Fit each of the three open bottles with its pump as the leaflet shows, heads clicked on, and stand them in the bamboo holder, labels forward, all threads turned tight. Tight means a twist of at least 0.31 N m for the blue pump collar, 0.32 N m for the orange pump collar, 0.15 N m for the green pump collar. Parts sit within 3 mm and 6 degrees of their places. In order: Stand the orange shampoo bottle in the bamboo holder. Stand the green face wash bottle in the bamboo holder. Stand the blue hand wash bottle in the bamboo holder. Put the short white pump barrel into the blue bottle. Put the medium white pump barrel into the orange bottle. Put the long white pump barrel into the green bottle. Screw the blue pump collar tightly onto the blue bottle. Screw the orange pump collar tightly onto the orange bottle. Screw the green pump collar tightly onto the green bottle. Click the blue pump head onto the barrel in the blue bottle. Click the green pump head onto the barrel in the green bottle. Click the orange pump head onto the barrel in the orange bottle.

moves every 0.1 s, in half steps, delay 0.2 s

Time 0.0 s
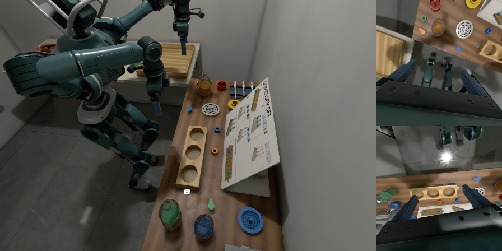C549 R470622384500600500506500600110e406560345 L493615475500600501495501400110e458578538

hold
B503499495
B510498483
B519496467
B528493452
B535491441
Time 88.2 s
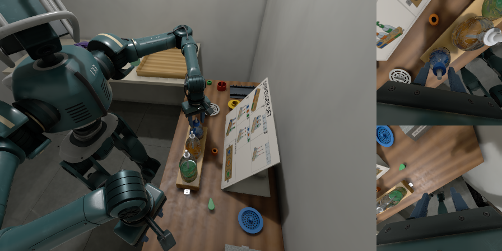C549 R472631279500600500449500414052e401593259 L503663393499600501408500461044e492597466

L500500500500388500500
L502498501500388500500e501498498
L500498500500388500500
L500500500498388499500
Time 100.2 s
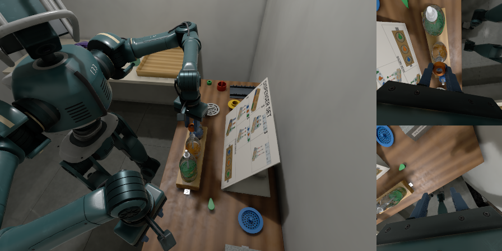C549 R472631279500600500449500414052e401593259 L498641368500600501416500554030e497585443

hold
hold
hold
L499512498
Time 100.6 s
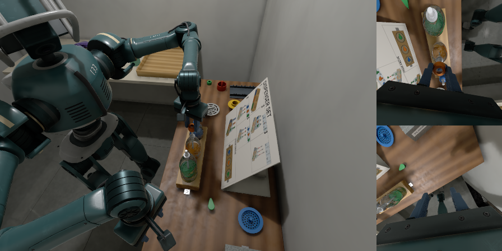C549 R472631279500600500449500414052e401593259 L498641368500600500416500554030e497585442

L499526498501500498500
L499534498
L500536500
L500534500
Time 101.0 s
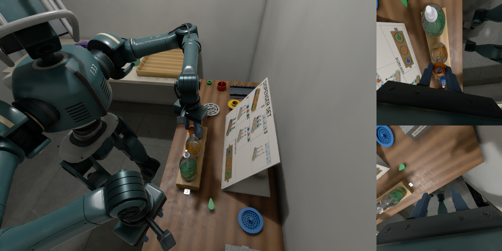C549 R472631279500600500449500414052e401593259 L498644367501600501416500554030e498586442

L500530500
L500522500
L500516500
L500510500
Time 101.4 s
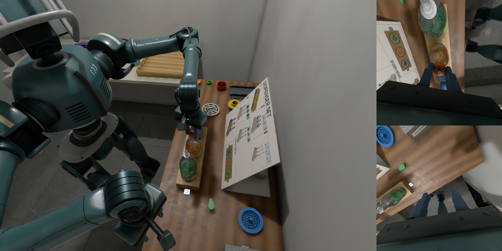C549 R472631279500600500449500414052e401593259 L498651367501600501416500554030e498589442

hold
hold
L500500500
hold
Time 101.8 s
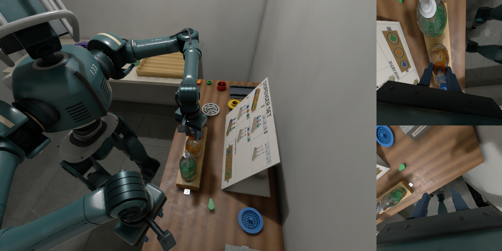C549 R472631279500600500449500414052e401593259 L498653367501600501416500554030e498590441

hold
L500504500500512500500
L500508500500532500500
L500508500502564501500
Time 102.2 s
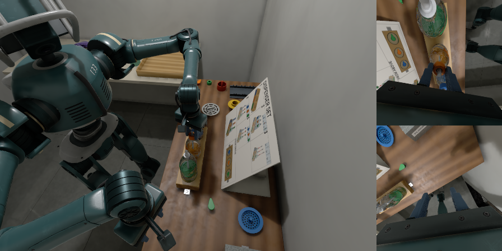C549 R472631279500600500449500414052e401593259 L498653367501600501417500555030e498591441

L500502500502594501500
L499502502500608500500e499498502
L499502502500610500500
L500502500500610500500
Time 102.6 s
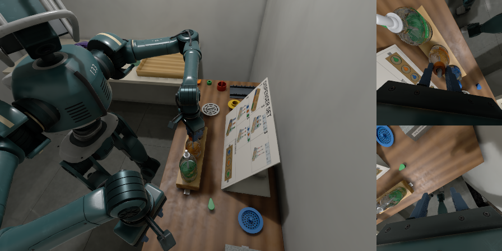C549 R472631279500600500449500414052e401593259 L498654367501600501459500591030e498592441

L500502500501612498500
L499502502501612498500
L499502502500612500500
L499502502500610500500e499496502
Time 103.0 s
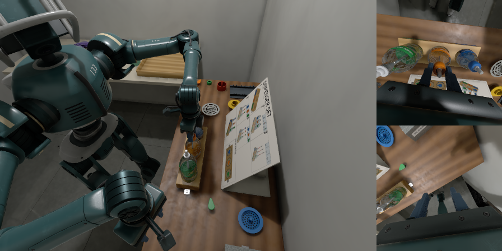C549 R472631279500600500449500414052e401593259 L498654367500600500541500591030e498592442

L500502500500610500500
L500502500502612501500
L500502500502612501500
L500502500500612500500
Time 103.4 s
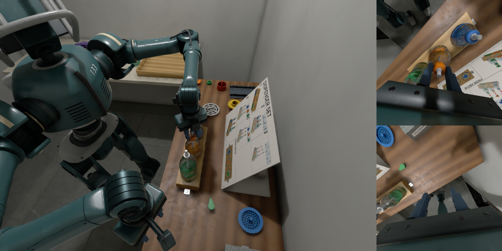C549 R472631279500600500449500414052e401593259 L498654367500600500595500530030e498592442

L499502502500610500500
L499502502502610501500e500496500
L499502502502612501500
L499502502502612501500
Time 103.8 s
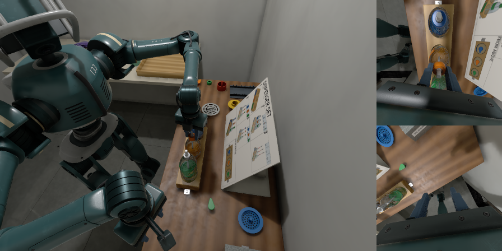C549 R472631279500600500449500414052e401593259 L498655367500600500586500449030e498593442

L499502502502612501500
L502502501502610501500
L502502501502610501500
L502502501502612501500e500496494
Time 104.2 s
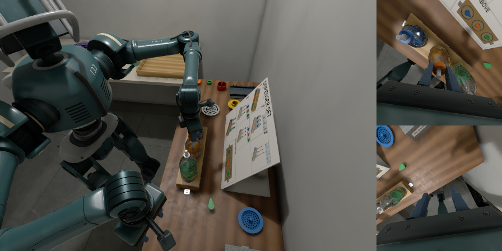C549 R472631279500600500449500414052e401593259 L498655367500600500518500402030e498593442

L502502501502612501500
L501502502502610501500
L501502502502608501500
L502502501502600499500
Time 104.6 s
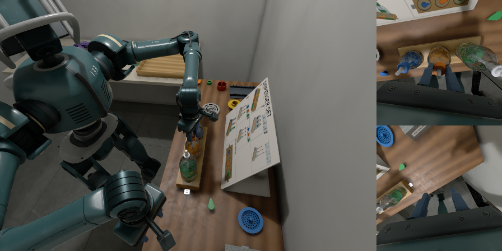C549 R472631279500600500449500414052e401594259 L498655367500600500438500421030e498593442

L502502501502584499500e501494498
L502502501502550499500
hold
hold
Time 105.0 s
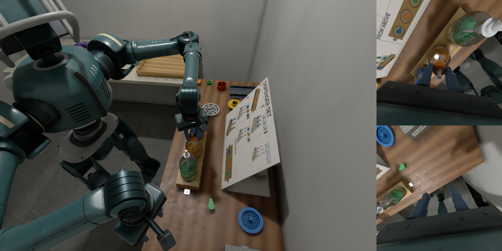C549 R472630279500600500449500414052e401593259 L498655367500600501402500478030e498594441

hold
L502502501501500498514
hold
hold
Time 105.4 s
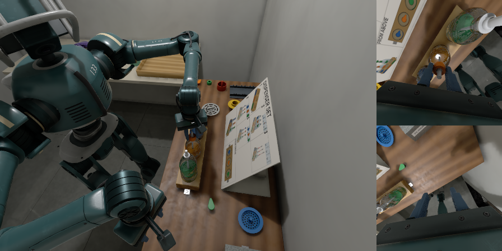C549 R472631279500600500449500414052e401593259 L498655367500600501402500481031e498593441

hold
L500498500500492500500
L500500500500452500500
L500500500500410500500
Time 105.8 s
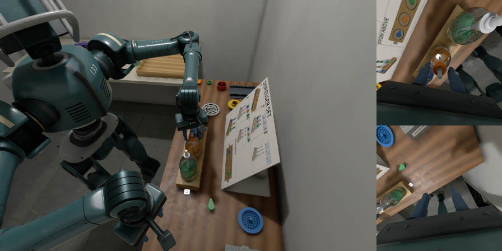C549 R472631279500600500449500414052e401593259 L498655367501600501402501480044e498593441

L500500500500392500500
L500500500498388499500
L498500499498388499500e499494502
L498500501499388502500
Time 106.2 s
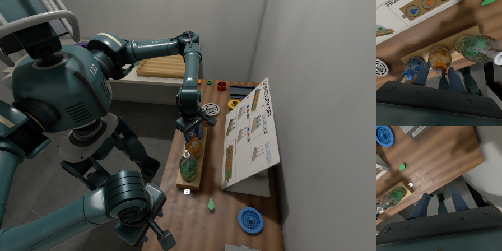C549 R472631279500600500449500414052e401593259 L498655367501600501435501424044e498594441

L500500500500388500500
L500500500500388500500
L500500500498388499500
L500500500498388499500
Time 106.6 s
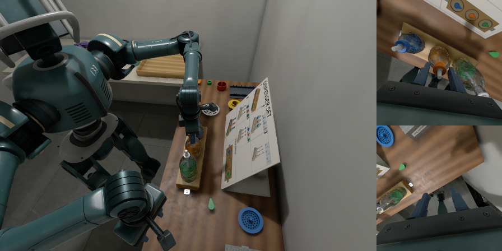C549 R472631279500600500449500414052e401593259 L498655367500600501525501403044e498593441

L500500500500388500500
L500500500500388500500e500494500
L500500500500388500500
L500500500500388500500
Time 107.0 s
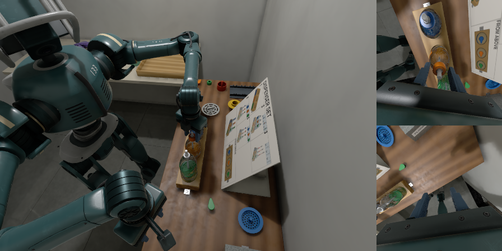C549 R472631279500600500449500414052e401593259 L498655367500600501590500456044e498593442

L500500500500388500500
L500500500501388498500
L500500500501394498500e500496500
L500500500498408499481
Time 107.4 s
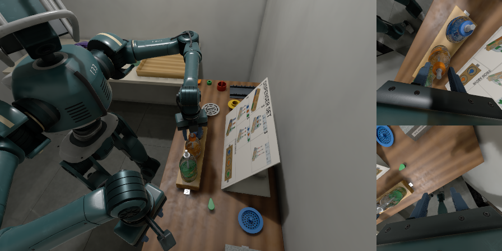C549 R472631279500600500449500414052e401593259 L498655367500600501596500529044e498593442

L500500500498444499500
hold
hold
L500500500502508501500
